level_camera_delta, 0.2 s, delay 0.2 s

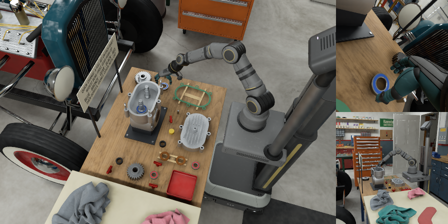R -17 1263 1074, 0 100 0, -99 0 11, 67, tips 13 -1 105, 18 79 105, 3 79 106. Base. Camera 2028, 1 83 56, 100 -1 0

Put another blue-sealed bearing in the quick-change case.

R499509500500500500499t500500500i500500500m500500500 B500500500
